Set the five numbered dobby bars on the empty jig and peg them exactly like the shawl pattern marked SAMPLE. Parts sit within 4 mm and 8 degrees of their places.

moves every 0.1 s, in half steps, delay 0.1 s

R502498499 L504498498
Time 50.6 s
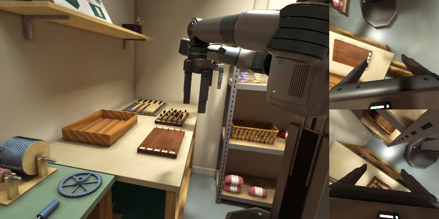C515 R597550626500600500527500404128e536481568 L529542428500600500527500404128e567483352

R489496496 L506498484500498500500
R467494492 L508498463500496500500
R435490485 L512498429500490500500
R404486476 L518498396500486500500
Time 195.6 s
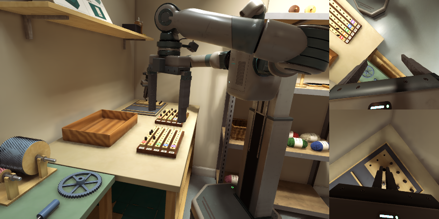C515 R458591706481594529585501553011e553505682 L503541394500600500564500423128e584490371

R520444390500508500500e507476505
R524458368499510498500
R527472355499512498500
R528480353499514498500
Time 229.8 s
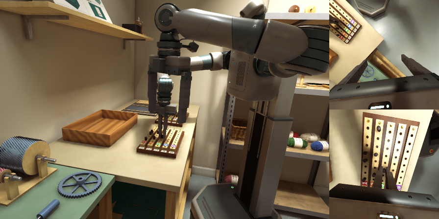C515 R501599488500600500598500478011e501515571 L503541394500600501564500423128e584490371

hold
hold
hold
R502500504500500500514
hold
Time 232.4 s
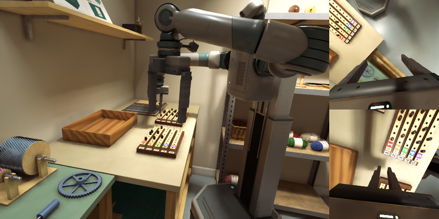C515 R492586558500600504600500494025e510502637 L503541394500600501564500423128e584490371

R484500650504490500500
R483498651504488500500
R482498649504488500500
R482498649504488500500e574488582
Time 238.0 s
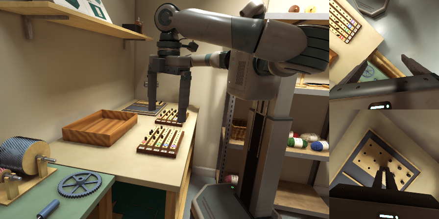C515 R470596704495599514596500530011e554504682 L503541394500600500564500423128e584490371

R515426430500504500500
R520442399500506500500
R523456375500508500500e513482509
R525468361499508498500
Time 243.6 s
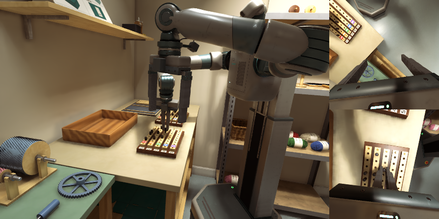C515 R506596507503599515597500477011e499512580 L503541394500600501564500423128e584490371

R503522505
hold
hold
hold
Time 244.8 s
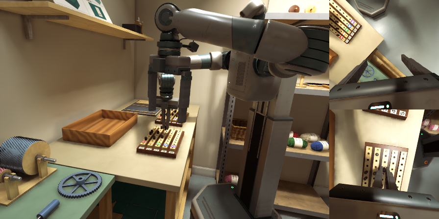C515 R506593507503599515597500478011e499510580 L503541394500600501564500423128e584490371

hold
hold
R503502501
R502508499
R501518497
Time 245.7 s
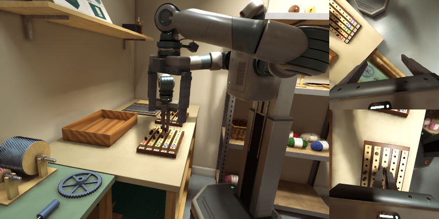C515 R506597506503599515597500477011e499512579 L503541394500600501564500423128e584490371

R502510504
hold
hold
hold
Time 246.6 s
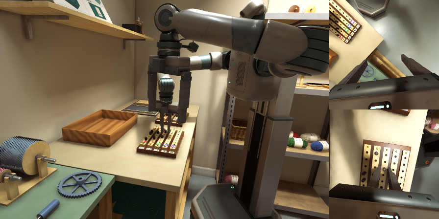C515 R506599506503599515597500478025e499513579 L503541394500600501564500423128e584490371

R503476501
R502454504
R498436519
R496432542500498500500
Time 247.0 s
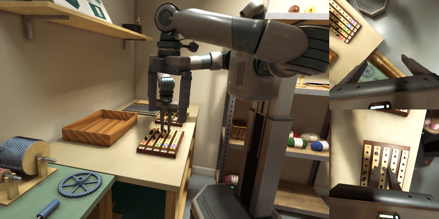C515 R506596506503599515597500478025e499512580 L503541394500600501564500423128e584490371

R489446579500496500500
R487464611502494499500e499472603
R482478636502494499500e505476624
R480486646502492499500e512480630
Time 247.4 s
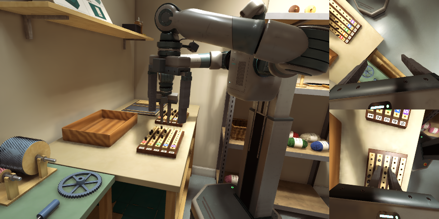C515 R504587516503599515598500479025e498506590 L503541394500600501564501423128e584490371

R480492650502490499500e520484637
R480494650504488498500e527484632
R481496652504488498500
R481498652504488498500
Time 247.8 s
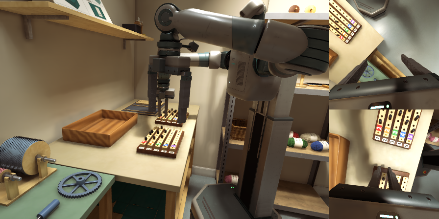C515 R500586539502599515599500484025e501503612 L503541394500600501564500423128e584490371

R481498652504488500500
R481498652503488501500
R481498652503488501500
R481498652503488501500e566484617
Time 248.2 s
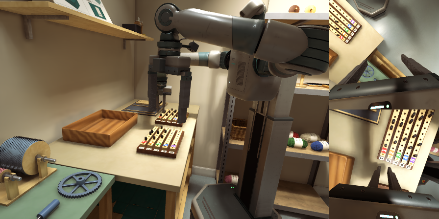C515 R497586562502599517600500491025e508501633 L503541394500600501564500423128e584490371

R481498652504488500500
R480498650504488500500
R480498650504488500500
R478498651503488501500
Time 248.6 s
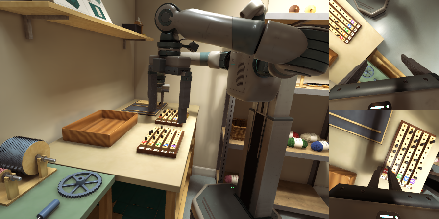C515 R493586586500598518600500498025e519499652 L503541394500600501564500423128e584490371

R481498652503488501500e584494586
R481498652503488501500
R480498650503490501500
R480500650504490500500
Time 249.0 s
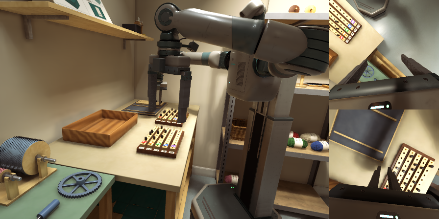C515 R489585610499598519600500505025e533498668 L503541394500600501564500423128e584490371

R480500650504488500500
R480498650504488500500
R481498652503488501500e568498544
R480498650503488501500e563496538
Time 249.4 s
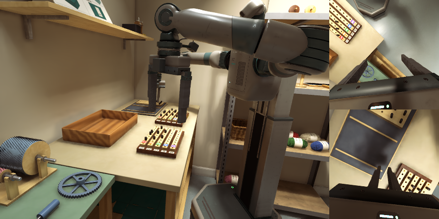C515 R485586634498598521599500511025e546499678 L503541394500600501564500423128e584490371

R480498650503488501500e558496532
R480498650504488503500
R480496650504490503500
R480496650504490503500
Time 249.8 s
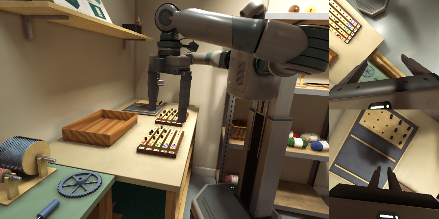C515 R482586658497598521598500517025e556498684 L503541394500600501564500423128e584490371

R480498650503488501500
R480502650504488500500
R481512647504490500500
R480522646504492503500
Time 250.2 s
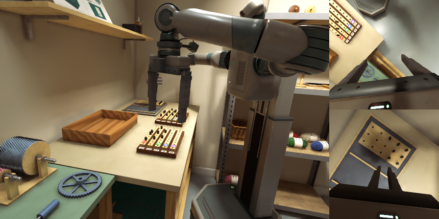C515 R478586682495597522597500523025e562499686 L503541394500600500564500423128e584490371

R481532638504492503500e481508494
R484538630e471510487
R486536607503494501500e470510484
R489528581e470510484
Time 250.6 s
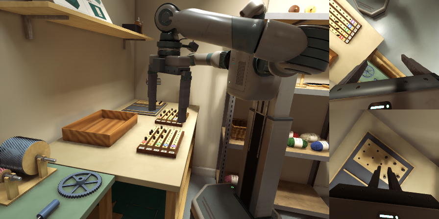C515 R474591704494597523596500528025e560500686 L503541394500600500564500423128e584490371

R492516548
hold
hold
hold
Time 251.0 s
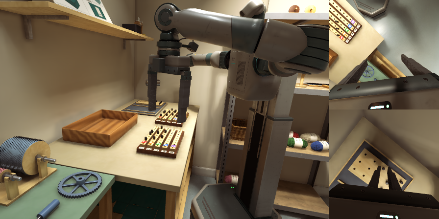C515 R473594715493597523596500529025e557502684 L503541394500600500564500423128e584490371

hold
R502498499501500502500
hold
R502506499
R501522497
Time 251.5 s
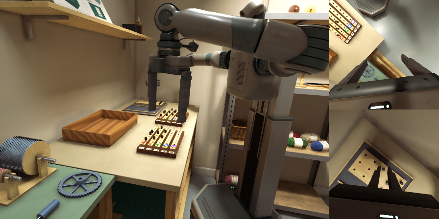C515 R472595715493597524596500529025e557502684 L503541394500600500564500423128e584490371

R501536497
R501544497
R502536499
R502522499
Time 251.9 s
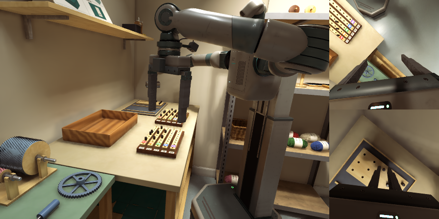C515 R472599715493597524596500529025e556503683 L503541394500600500564500423128e584490371

hold
hold
R504498498500500500482
hold
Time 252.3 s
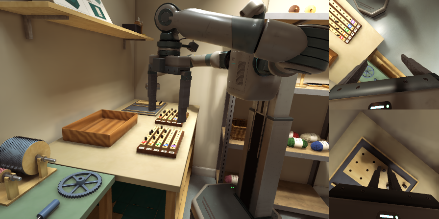C515 R472603715493597524596500529025e555504683 L503541394500600500564500423128e584490371

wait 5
R502498499500500500496
hold
hold
hold
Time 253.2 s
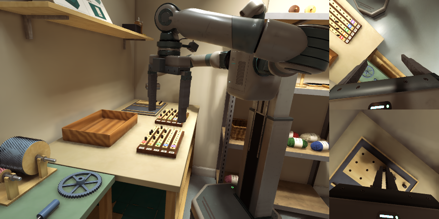C515 R473603715493597524596500529011e555505683 L503541394500600500564500423128e584490371

hold
R503496496
R502496495
hold
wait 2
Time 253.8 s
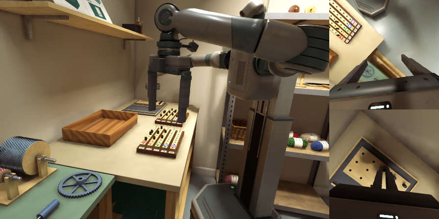C515 R473603715493597524596500529011e555504683 L503541394500600500564500423128e584490371

R503474496
R503450496
R503426492
R506414484
R511416459500502500500
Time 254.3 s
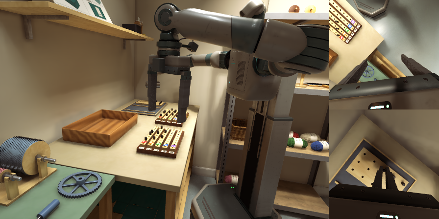C515 R472597714493597524596500529011e557503684 L503541394500600500564500423128e584490371

R514426429
R518442396500506500500
R522456371500506500500
R524470359499508498500e504488503 Le495500503
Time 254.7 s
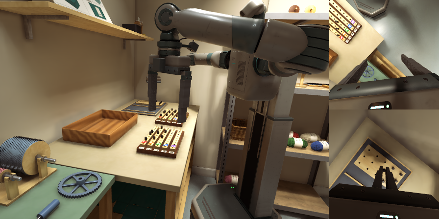C515 R474585705493597524596500528011e562500686 L503541394500600500564500423128e584490371

R526480354499510498500e492492497
R527488351499512498500e480494492
R527494351499512498500e472496489
R529498350499512498500e463496483
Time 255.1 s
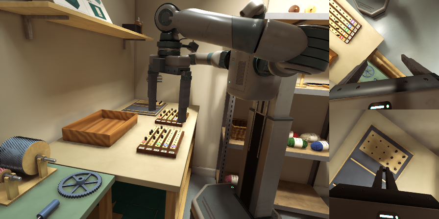C515 R478581683494597525597500523011e563498687 L503541394500600500564500423128e584490371

R529500350497512499500e454496478
R528500348497512499500e447496473
R526500349497512499500e437496466
R527500351499512498500e430494461
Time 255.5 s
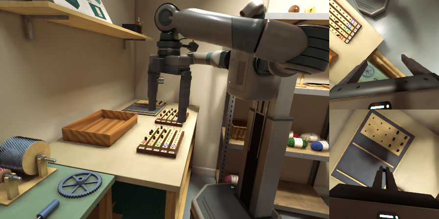C515 R482581659495597525599500517011e557498684 L503541394500600500564500423128e584490371

R527500351500512500500e422494454
R527498351500512500500
R527498351500512500500
R528498353499512498500
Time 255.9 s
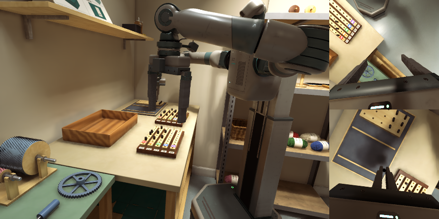C515 R486581635497597525599501510011e546497678 L503541394500600500564500423128e584490371

R527498351497512499500
R528500353497512499500e409500418
R527500351497512499500e407498410
R528498353500512500500
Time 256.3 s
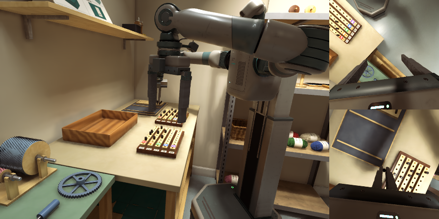C515 R490581612499597525600500504011e532497667 L503541394500600500564500423128e584490371

R528498353500512500500
R528498353500512500500
R525498352497512499500
R525500352497512499500e423506375
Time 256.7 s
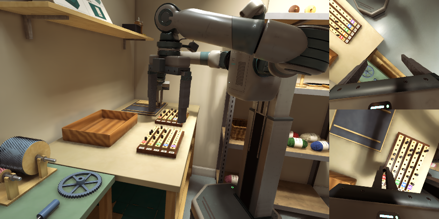C515 R494581588500597525600500497011e518497651 L503541394500600500564500423128e584490371

R528500353497512499500
R528498353500512500500
R528498353500514500500
R526500354500514500500
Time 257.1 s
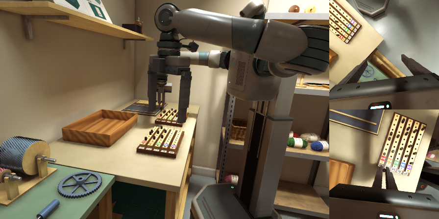C515 R498581564503597525600500490011e506498630 L503541394500600500564500423128e584490371

R526504354498514501500
R526512354498512501500e469516355
R527520355498510501500
R525530361498508501500
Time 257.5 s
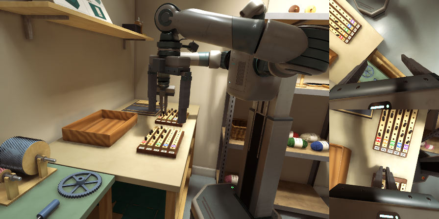C515 R503582541505597525598500483011e500501607 L503541394500600501564500423128e584490371

R523536371498506501500
R520534395498506501500
R515526421
R510516453
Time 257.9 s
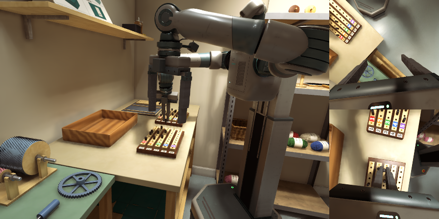C515 R506587519506597525598500479011e498505586 L503541394500600501564500423128e584490371

hold
hold
hold
hold
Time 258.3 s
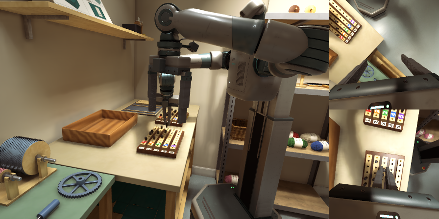C515 R507590513505597524597500478011e499508580 L503541394500600501564500423128e584490371

hold
hold
R502498504
R501498506
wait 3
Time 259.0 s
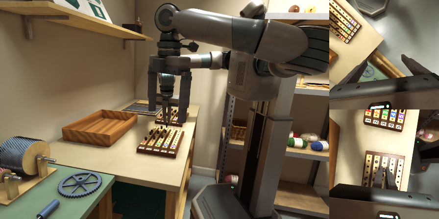C515 R507590514505597524597500478011e499508581 L503541394500600501564500423128e584490371

hold
R501508502
R501516502
R503522501
R503524501
R504526503
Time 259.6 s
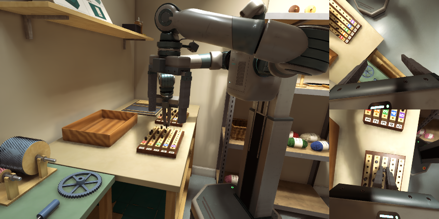C515 R507592514505597524597500478011e499509580 L503541394500600501564500423128e584490371

R502528504
R502528504
R501526502
hold
